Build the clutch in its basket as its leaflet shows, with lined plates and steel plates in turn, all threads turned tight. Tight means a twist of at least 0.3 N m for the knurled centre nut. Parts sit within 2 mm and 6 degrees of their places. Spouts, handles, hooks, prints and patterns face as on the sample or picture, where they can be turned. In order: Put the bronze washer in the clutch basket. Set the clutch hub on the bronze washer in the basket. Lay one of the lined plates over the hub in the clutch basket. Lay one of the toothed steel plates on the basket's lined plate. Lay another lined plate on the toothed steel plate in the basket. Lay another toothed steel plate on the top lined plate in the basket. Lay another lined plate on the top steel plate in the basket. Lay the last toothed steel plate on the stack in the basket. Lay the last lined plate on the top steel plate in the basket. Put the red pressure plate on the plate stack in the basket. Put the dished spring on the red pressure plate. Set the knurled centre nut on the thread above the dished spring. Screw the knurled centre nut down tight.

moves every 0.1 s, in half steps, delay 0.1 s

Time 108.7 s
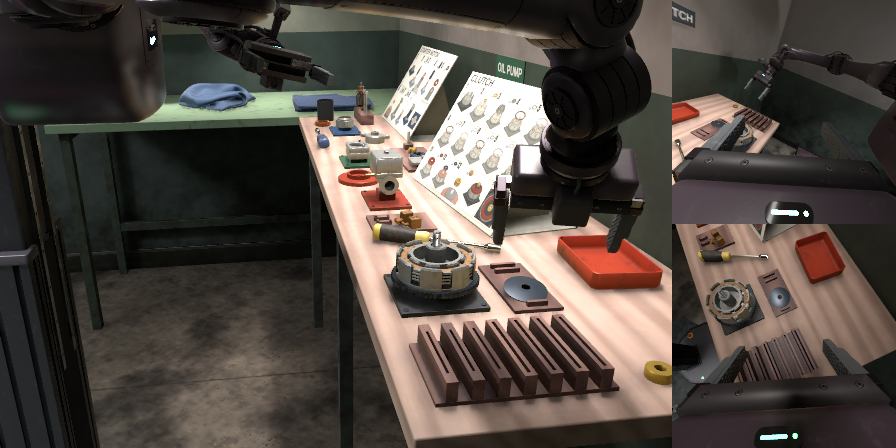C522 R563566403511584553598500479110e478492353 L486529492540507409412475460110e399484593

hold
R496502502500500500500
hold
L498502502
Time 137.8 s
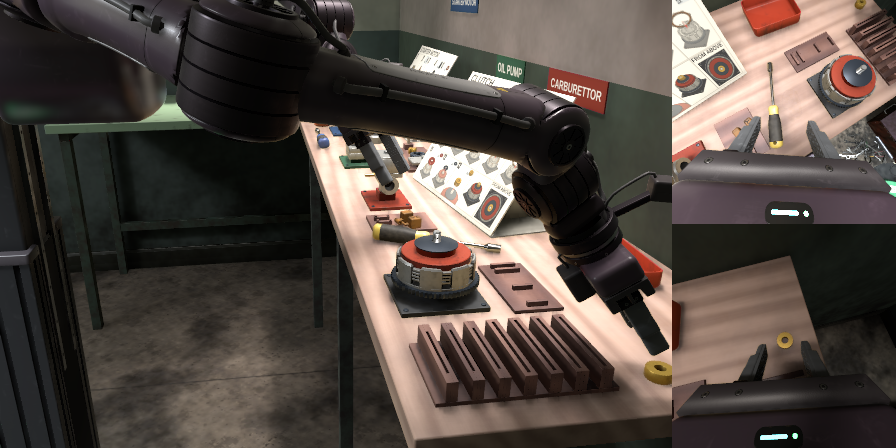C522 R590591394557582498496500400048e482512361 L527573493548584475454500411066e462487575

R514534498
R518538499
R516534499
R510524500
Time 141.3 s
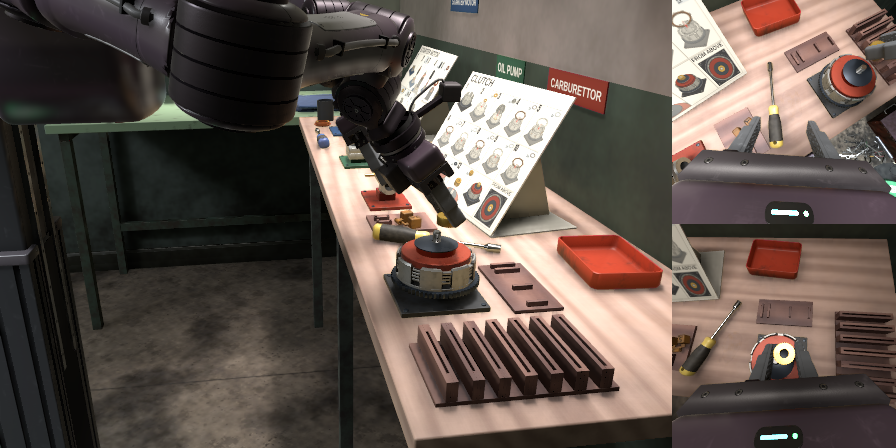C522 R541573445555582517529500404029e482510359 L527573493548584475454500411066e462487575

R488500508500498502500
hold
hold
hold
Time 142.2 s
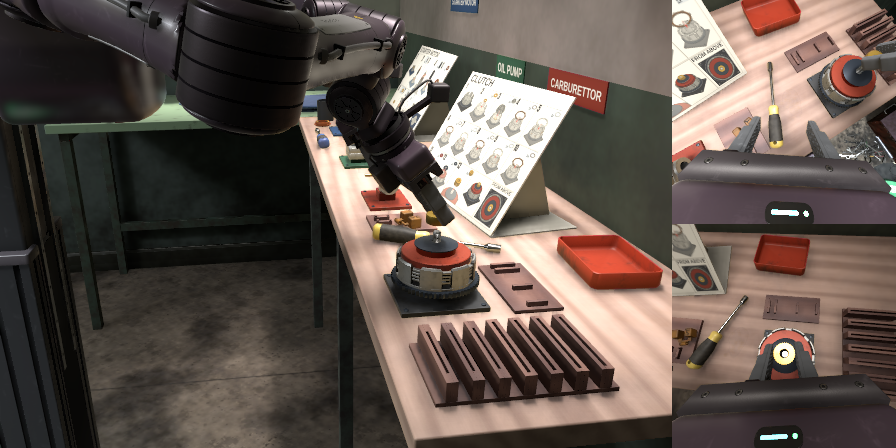C522 R539574447555582518531500405029e482511361 L527573493548584475454500411066e462487575

R498510500
R498510500
R498510500
R496512500
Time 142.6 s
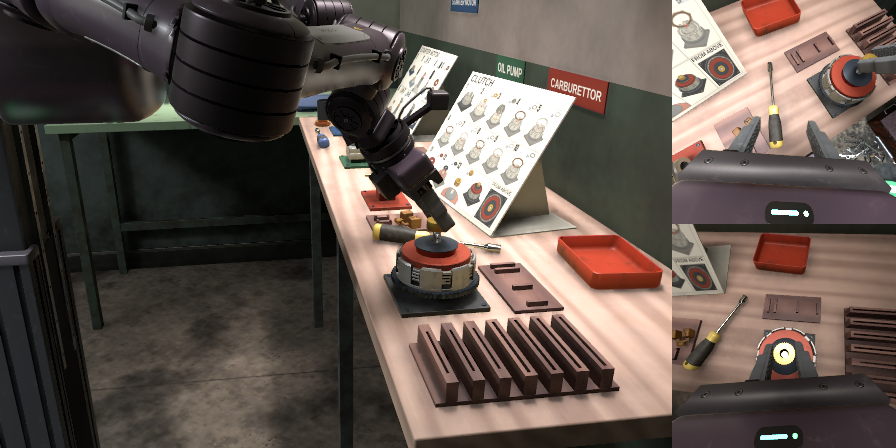C522 R539577447555581518531501405029e481512360 L527573493548584475454500411066e462487575

R496512500
R496512500
R498506500500500500515
R498502500
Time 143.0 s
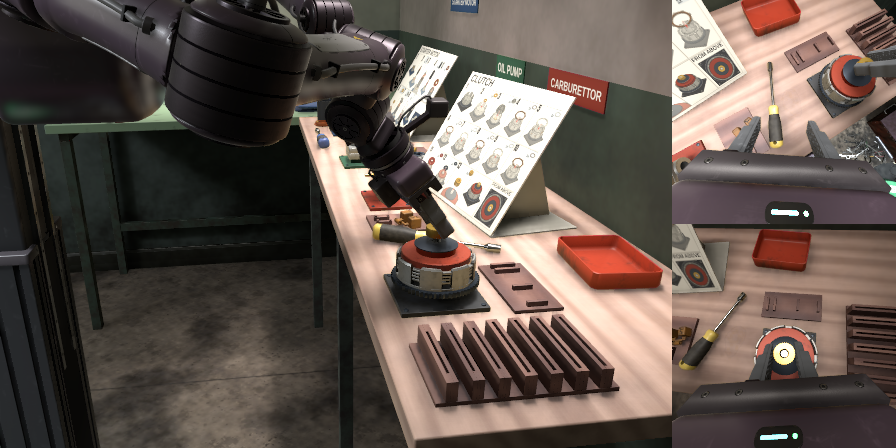C522 R539579447555581518531501405029e481513360 L527573493548584475454500411066e462487575

R496500500
hold
hold
hold
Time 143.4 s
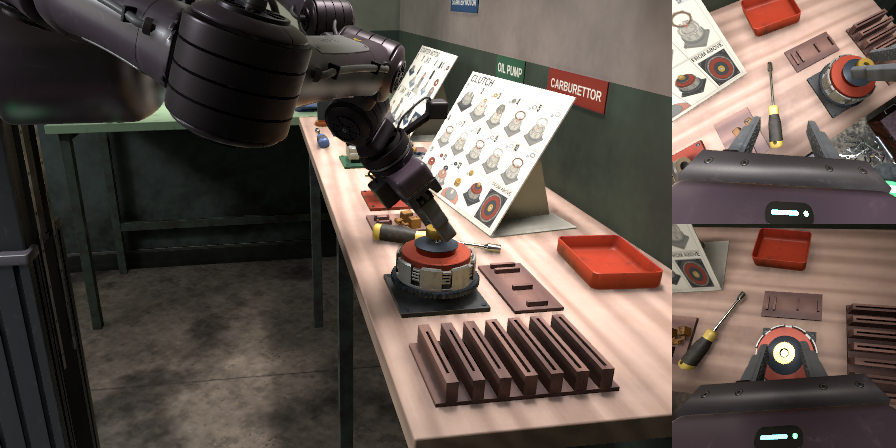C522 R539579447555581518531501405044e481513360 L527573493548584475454500411066e462487575

hold
hold
hold
R498500500
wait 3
R496496500488484502504
R496492500476468505500
R496492502468452509500
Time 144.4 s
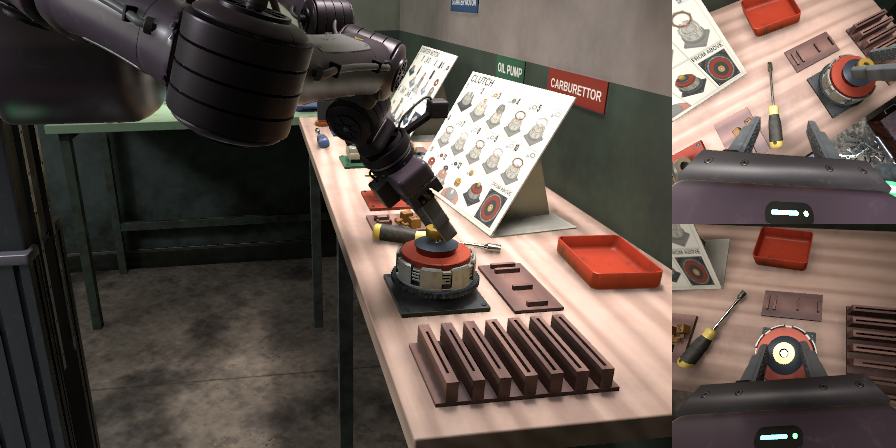C522 R539579447554582518535498406044e482512360 L527573493548584475454500411066e462487575

R496494502462440513500
R496494500460434513500
R494496500461430515500
R492500500465428517500e536458545
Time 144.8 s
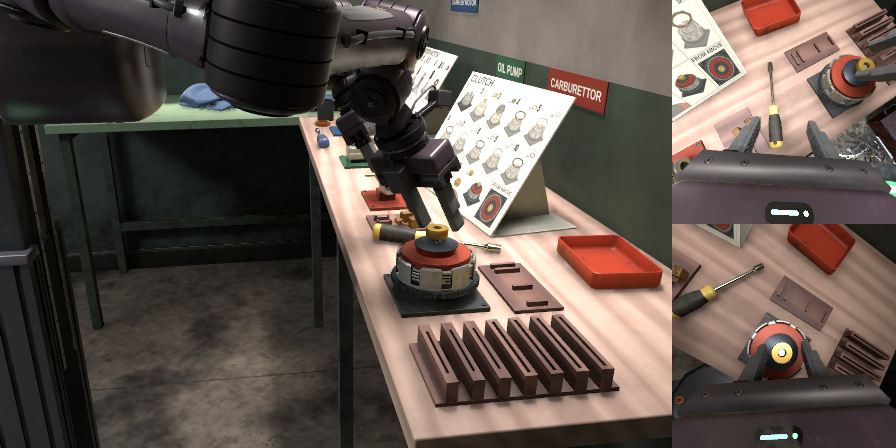C522 R539577447540591514572479433048e488508366 L527573493548584475454500411066e462487575

R494502500469426517500e536438547
R496502498473426517500e534434555
R494504498475424519500e530450555
R494508500479424519500e528450565
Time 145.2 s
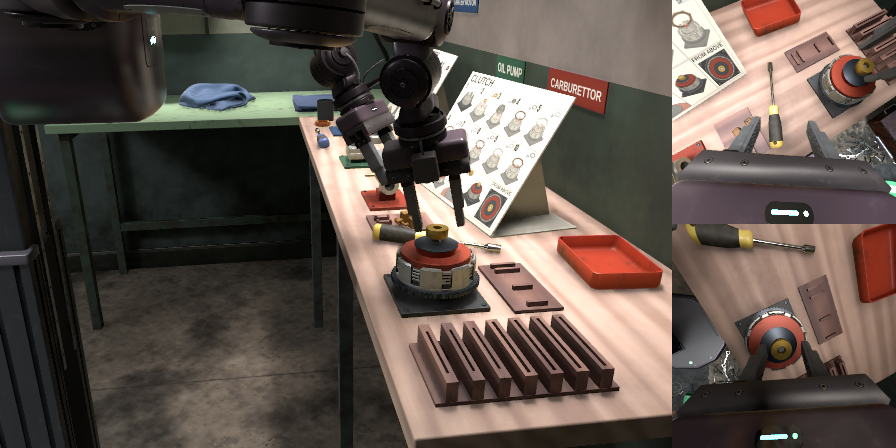C522 R538578447518598508598482495048e495493376 L527573493548584475454500411066e462487575

R494512500483428519500e524450567
R496510498487440516500e520462567
R496508496492456514500e514476555
R496504498496476508500e511488540
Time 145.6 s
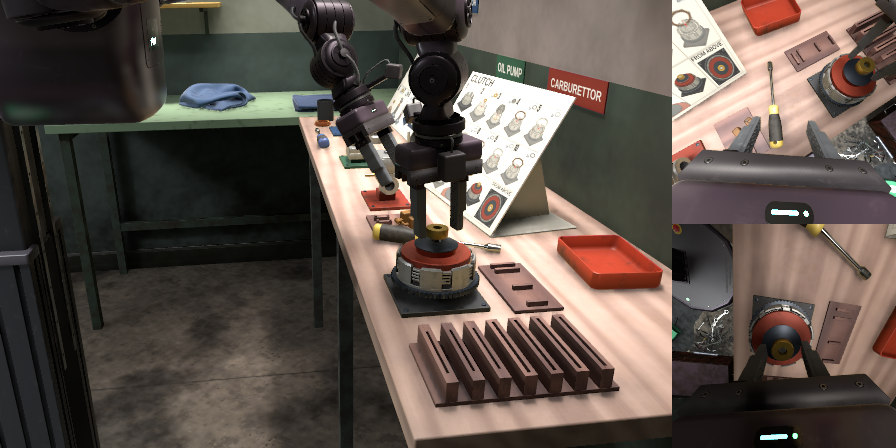C522 R538580447504600502591496541048e498485385 L527574494548584475454500411066e462488575

hold
hold
hold
hold
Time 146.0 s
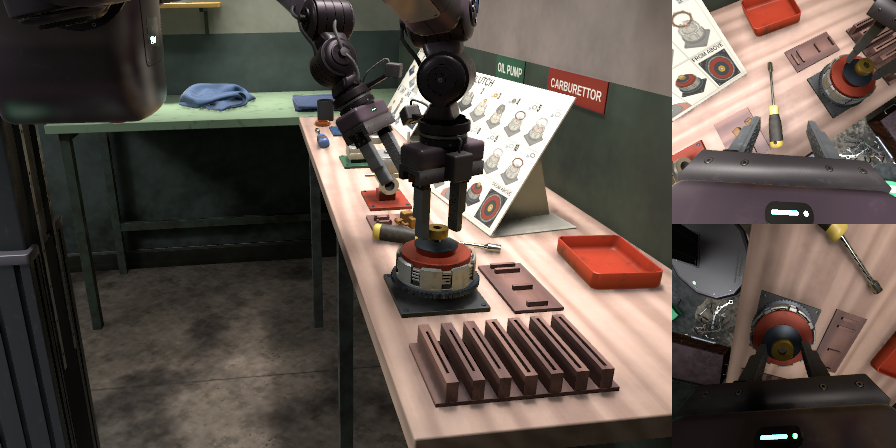C522 R538580446500600500586500550048e499482388 L527573493548584475454500411066e462487575

hold
R496502498
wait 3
R494500498
R494500498500496500477
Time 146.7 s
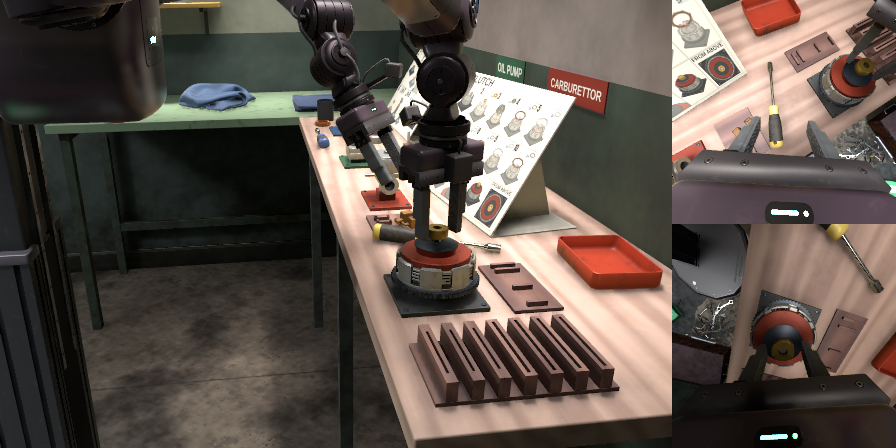C522 R537581446500600500587500550048e499482388 L527573494548584475454500411066e462487575

R496500500500478500500
R496502500500468500500
R496502498500516500500
R496500500500574500500
